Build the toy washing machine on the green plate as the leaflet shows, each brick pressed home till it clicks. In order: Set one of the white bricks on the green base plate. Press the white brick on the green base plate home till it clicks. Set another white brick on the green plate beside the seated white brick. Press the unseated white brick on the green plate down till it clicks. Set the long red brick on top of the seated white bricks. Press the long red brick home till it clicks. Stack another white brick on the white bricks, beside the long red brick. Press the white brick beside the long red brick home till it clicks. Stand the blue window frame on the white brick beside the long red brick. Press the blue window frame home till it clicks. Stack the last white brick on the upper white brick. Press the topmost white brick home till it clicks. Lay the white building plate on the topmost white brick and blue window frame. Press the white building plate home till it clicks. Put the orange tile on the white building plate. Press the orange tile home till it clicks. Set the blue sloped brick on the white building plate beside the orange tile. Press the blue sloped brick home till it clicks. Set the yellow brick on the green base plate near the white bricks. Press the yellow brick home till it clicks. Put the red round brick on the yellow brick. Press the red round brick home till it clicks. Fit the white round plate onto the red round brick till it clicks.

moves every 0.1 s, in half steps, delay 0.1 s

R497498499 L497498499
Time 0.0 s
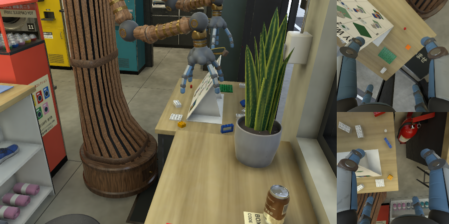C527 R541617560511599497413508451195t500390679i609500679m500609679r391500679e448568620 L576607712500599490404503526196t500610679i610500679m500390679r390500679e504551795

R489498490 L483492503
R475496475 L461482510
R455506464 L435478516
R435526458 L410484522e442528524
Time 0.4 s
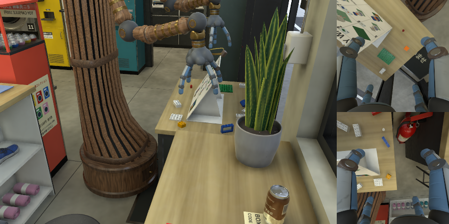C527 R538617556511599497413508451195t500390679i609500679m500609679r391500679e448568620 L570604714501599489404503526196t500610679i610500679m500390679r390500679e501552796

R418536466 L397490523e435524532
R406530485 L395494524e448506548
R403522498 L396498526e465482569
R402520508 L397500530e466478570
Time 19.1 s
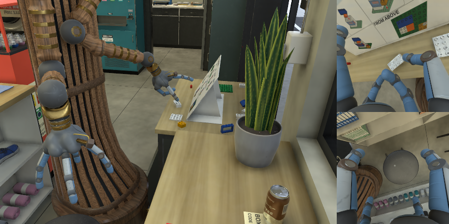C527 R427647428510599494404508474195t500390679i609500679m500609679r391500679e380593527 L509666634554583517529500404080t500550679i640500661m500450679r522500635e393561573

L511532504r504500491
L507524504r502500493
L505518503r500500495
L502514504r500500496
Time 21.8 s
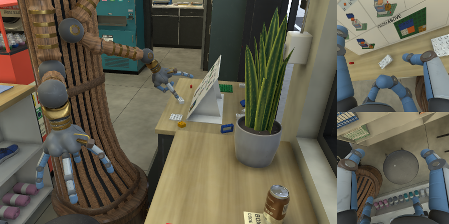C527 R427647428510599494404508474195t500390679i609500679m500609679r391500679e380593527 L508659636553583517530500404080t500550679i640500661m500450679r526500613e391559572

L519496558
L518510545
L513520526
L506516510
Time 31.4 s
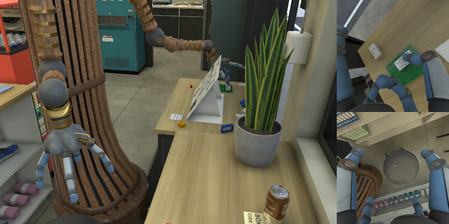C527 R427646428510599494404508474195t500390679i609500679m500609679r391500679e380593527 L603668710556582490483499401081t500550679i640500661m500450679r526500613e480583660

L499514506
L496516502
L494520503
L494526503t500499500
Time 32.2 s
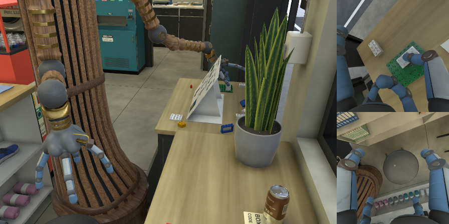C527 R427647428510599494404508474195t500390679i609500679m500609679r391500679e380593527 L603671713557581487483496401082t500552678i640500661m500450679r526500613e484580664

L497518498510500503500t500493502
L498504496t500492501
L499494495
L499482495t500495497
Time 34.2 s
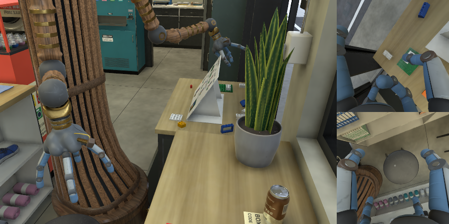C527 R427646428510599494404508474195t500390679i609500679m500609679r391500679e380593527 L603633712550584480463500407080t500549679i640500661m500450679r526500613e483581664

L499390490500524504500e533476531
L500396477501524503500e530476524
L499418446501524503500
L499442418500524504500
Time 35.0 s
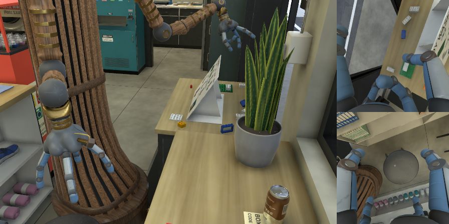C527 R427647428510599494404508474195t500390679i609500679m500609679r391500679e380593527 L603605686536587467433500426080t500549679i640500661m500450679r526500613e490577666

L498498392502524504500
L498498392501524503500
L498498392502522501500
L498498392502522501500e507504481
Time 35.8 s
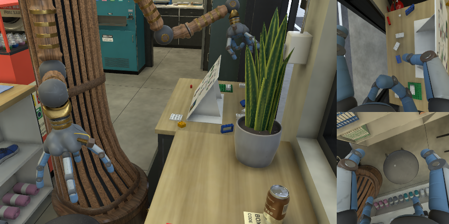C527 R427646428510599494404508474195t500390679i609500679m500609679r391500679e380593527 L603605638520590461411500455080t500549679i640500661m500450679r526500613e492580654

L497498394502522501500
L497500394502524501500
L500512398502524501500
L499530407502522501500
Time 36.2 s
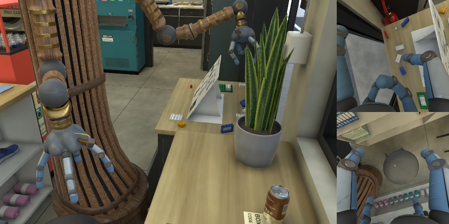C527 R427647428510599494404508474195t500390679i609500679m500609679r391500679e380593527 L603606614512591460404500471080t500549679i640500661m500450679r526500613e496578648

L497560431502522501500e510494487
L499586458503522499500
L499600481503522499500
L499604495503522499500
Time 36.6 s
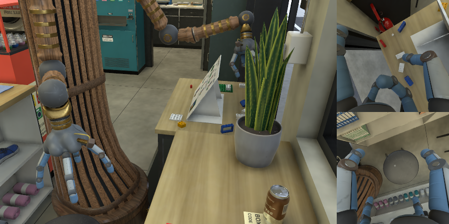C527 R427647428510599494404508474195t500390679i609500679m500609679r391500679e380593527 L603621600504592461401499489080t500549679i640500661m500450679r526500613e499577645

L498604499502522497500
L498604499502522497500
L498598499504520498500
L498590499504518498500
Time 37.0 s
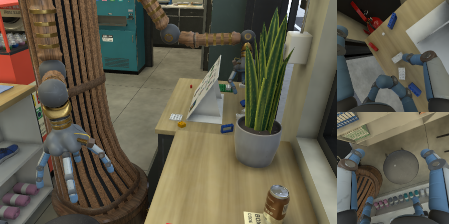C527 R427647428510599494404508474195t500390679i609500679m500609679r391500679e380593527 L603645599497593463400500507080t500549679i640500661m500450679r526500613e501576643

L497572501504514498500
L499548502
L497524501501502498500
hold
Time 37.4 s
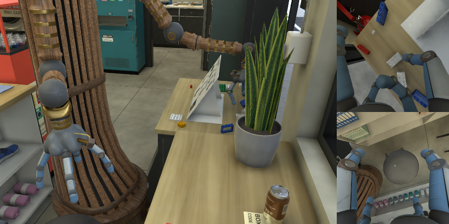C527 R427647428510599494404508474195t500390679i609500679m500609679r391500679e380593527 L603660598494593465401500515080t500549679i640500661m500450679r526500613e506573641

hold
L497522494
L495548488
L496552486
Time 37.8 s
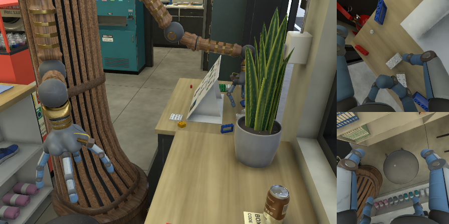C527 R427647428510599494404508474195t500390679i609500679m500609679r391500679e380593527 L603664597494593465401500516080t500549679i640500661m500450679r526500613e506573641

L497544489
L495534492
L496524495
L498516496
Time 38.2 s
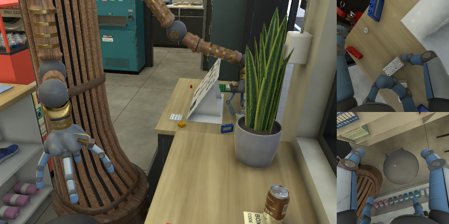C527 R427647428510599494404508474195t500390679i609500679m500609679r391500679e380593527 L602674595494593465401500515080t500549679i640500661m500450679r526500613e510571638

L498512499
L498506499
hold
hold
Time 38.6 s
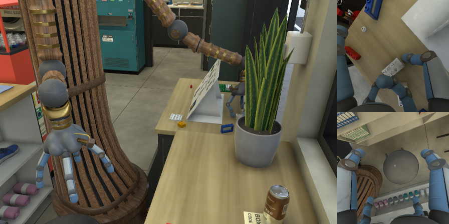C527 R427647428510599494404508474195t500390679i609500679m500609679r391500679e380593527 L602676595495593465401500515080t500549679i640500661m500450679r526500613e511570637

hold
Lt500490500m500508500
hold
Lm500508500
Lm500505500
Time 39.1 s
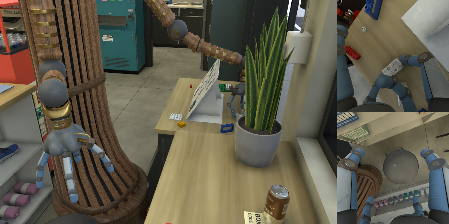C527 R427647428510599494404508474195t500390679i609500679m500609679r391500679e380593527 L602676595495593465401500515065t500541679i640500661m500456679r526500613e511570637

hold
Lm500503500
Lm499505499
Lm499506499
Lm499506498
Lt500498499m499506498
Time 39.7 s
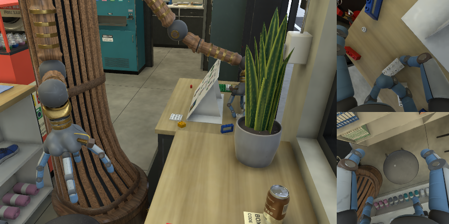C527 R427647428510599494404508474195t500390679i609500679m500609679r391500679e380593527 L602676595495593465401500515061t500541679i640500661m500460679r526500613e511570637

Lt500497499
Lm500504498
L497494501
L498478508
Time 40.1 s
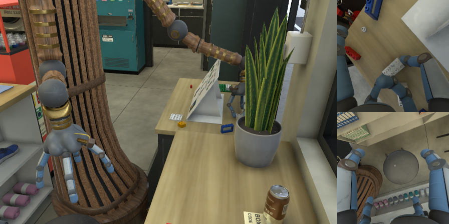C527 R427647428510599494404508474195t500390679i609500679m500609679r391500679e380593527 L602676595495593465401500515060t500541679i640500661m499461679r526500613e511570637

L497458517500496500500e482512522
L496436530500488500500
L495418541500480500500
L495410548500476500500
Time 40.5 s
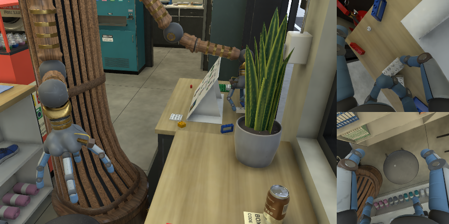C527 R427647428510599494404508474195t500390679i609500679m500609679r391500679e380593527 L602665600497594465400500509060t500541679i640500661m499461678r526500613e505574641

L496408554499476502500
L498412559499476502500
L496416565500474500500
L498420571500474500500
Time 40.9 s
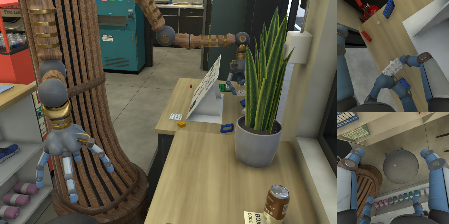C527 R427647428510599494404508474195t500390679i609500679m500609679r391500679e380593527 L602646612504593465401501490060t500541679i640500661m499461678r526500613e495579646

L498426578499474502500
L498432582499476502500
L498438587499476502500
L497444591502474501500e499496530
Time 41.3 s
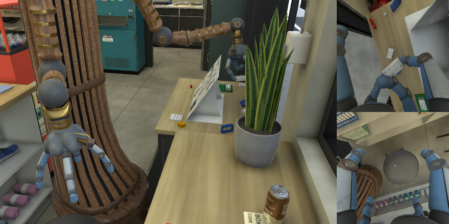C527 R427647428510599494404508474195t500390679i609500679m500609679r391500679e380593527 L602630629511593465404501470060t500541679i640500661m499461678r526500613e491581649

L498448594502474501500
L495452595500476500500
L494458596500476500500
L493466598502474501500
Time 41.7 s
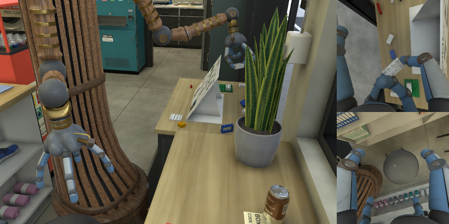C527 R427646428510599494404508474195t500390679i609500679m500609679r391500679e380593527 L602619651518593468412501452060t500541679i640500661m499461678r526500613e490580655

L492470600502474501500
L490478603500474500500
L490486603500476500500
L489496602502476501500
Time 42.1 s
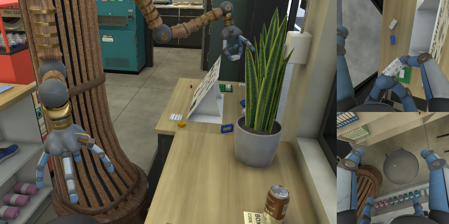C527 R427647428510599494404508474195t500390679i609500679m500609679r391500679e380593527 L600614674523593472424500435060t500541679i640500661m499461678r526500613e489579660

L489506602502474501500
L486522599500474500500
L486538591501474498500e487498522
L482560573503474499500
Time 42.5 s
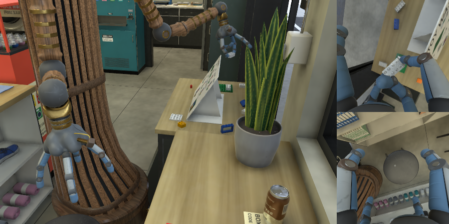C527 R427646428510599494404508474195t500390679i609500679m500609679r391500679e380593527 L598617696528593477438499422060t500541679i640500661m499461678r526500613e489578666

L480578553503474499500
L482594531503474499500
L484600511503474499500
L487604495503476499500
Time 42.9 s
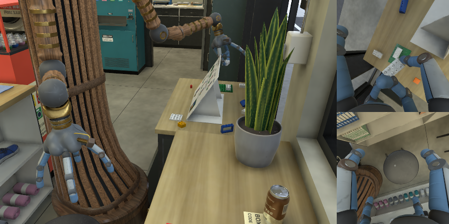C527 R427646428510599494404508474195t500390679i609500679m500609679r391500679e380593527 L595636708531594483454499411060t500541679i640500661m499461678r526500613e485579666

L488602488503474499500
L489600480501474498500
L491594476501476498500
L493576480503482499500
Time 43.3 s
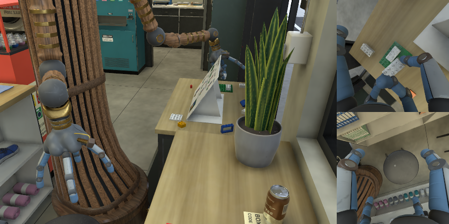C527 R427646428510599494404508474195t500390679i609500679m500609679r391500679e380593527 L593659705534594490473499404060t500541679i640500661m499461678r526500613e481583661

L496556484503486499500
L496540486501492498500
L496528491501496498500
L498512496
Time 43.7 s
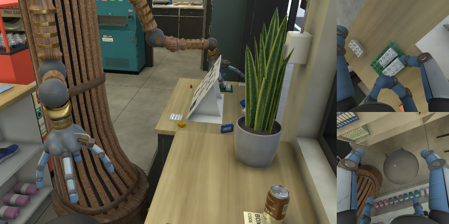C527 R427647428510599494404508474195t500390679i609500679m500609679r391500679e380593527 L593671703535594494481500402060t500541679i640500661m499461678r526500613e479584658

hold
hold
L500500496
L503504495498502499500
L502504497
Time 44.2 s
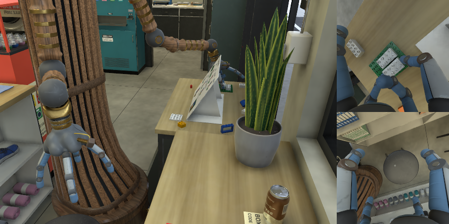C527 R427646428510599494404508474195t500390679i609500679m500609679r391500679e380593527 L593672702535594494482500402060t500541679i640500661m499461678r526500613e480584657

L501502498
L498502499
L498502499
L498502499
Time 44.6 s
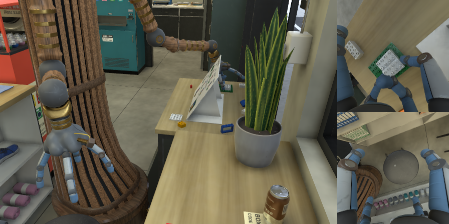C527 R427646428510599494404508474195t500390679i609500679m500609679r391500679e380593527 L594674702535593493481500402060t500541679i640500661m499461678r526500613e480584658

hold
hold
Lt500509500m500493500
Lt500513500m500494499
Lm500494499
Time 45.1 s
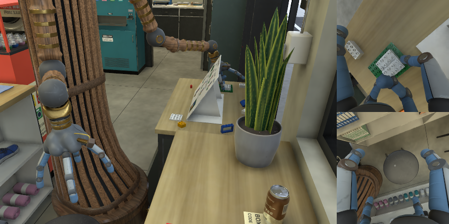C527 R427647428510599494404508474195t500390679i609500679m500609679r391500679e380593527 L594674702535593493481500402066t500545679i640500661m499459678r526500613e481583658

Lt500505500m500492500
Lt500498500m500492501
Lm501495502
Lm501499501
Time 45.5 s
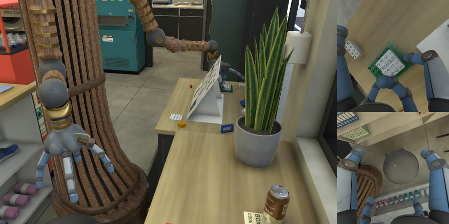C527 R427646428510599494404508474195t500390679i609500679m500609679r391500679e380593527 L594674702535593493481500402082t500552679i640500661m499450678r526500613e481583658

hold
hold
L497478501
L498462503
L502462524e503496515
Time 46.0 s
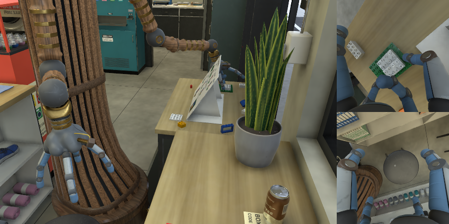C527 R427646428510599494404508474195t500390679i609500679m500609679r391500679e380593527 L594671702535593493481500402081t500550679i640500661m500450679r526500613e480584658

L506472545e517488531
L507486551
L506498541
L503506527
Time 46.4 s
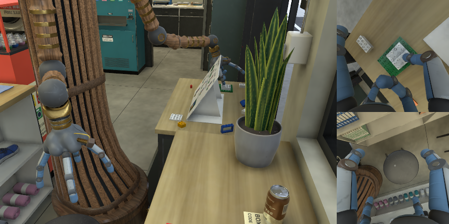C527 R427646428510599494404508474195t500390679i609500679m500609679r391500679e380593527 L596667711535593493481500402081t500550679i640500661m500450679r526500613e483582662

L499510513
L497512505
L497512505
L498518503
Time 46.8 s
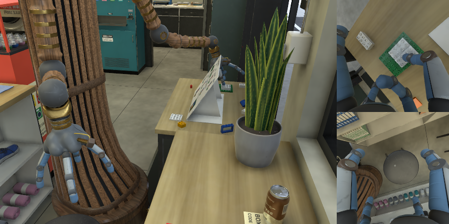C527 R427647428510599494404508474195t500390679i609500679m500609679r391500679e380593527 L596669714535593493481499402081t500550679i640500661m500450679r526500613e485580665

L496524502t500499500
L496530502t500498500
L498532503t500497501
L496528502
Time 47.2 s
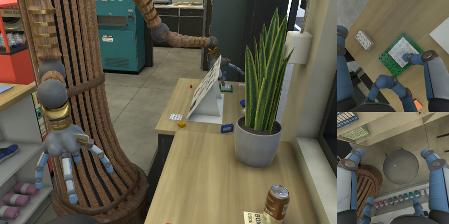C527 R427647428510599494404508474195t500390679i609500679m500609679r391500679e380593527 L596671714535593490481497402081t500550678i640500661m500450679r526500613e487578667

L496526502t500496502
L496514500t500495502
L498502496t500495502
L499492495t500495501
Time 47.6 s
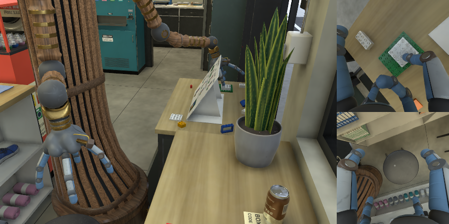C527 R427647428510599494404508474195t500390679i609500679m500609679r391500679e380593527 L596670714535593490481496402079t500549681i640500661m500450679r526500613e487579667

L498482496t500497499
L497472498t500501498
L497468498t500504498
L497476498
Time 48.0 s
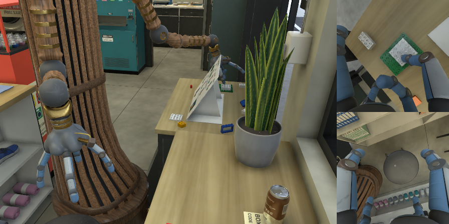C527 R428646428510599494404508474195t500390679i609500679m500609679r391500679e380593527 L596666714535593493481499402077t500546679i640500661m500450679r526500613e485580665

hold
hold
hold
L502472492499500497500
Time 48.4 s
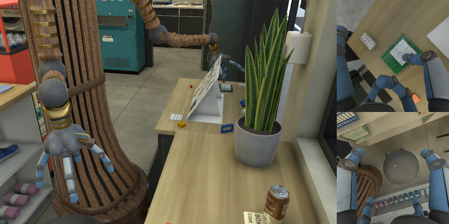C527 R427646428510599494404508474195t500390679i609500679m500609679r391500679e380593527 L596665714535593493481500402080t500549679i640500661m500450679r526500613e484581664

L508442482
L513420470500498496500
L518406462499496495500
L520404454499496495500
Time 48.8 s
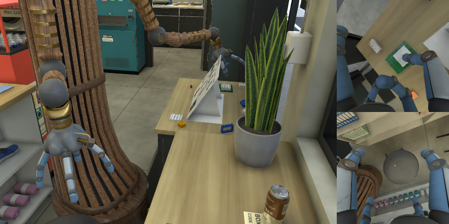C527 R427646428510599494404508474195t500390679i609500679m500609679r391500679e380593527 L599651709538592494482500402080t500549679i640500661m500450679r526500613e482582661

L517410447500496493500
L512416435498496492500e487508483
L508420428497496494500
L504428419497496494500
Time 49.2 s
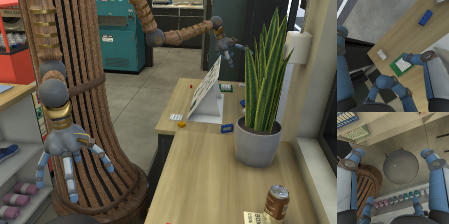C527 R428646428510599494404508474195t500390679i609500679m500609679r391500679e380593527 L603632697543590494486501401080t500549679i640500661m500450679r526500613e480584657

L502436410497498494500
L498448404500498493500
L499458400500496493500
L496468396497496494500
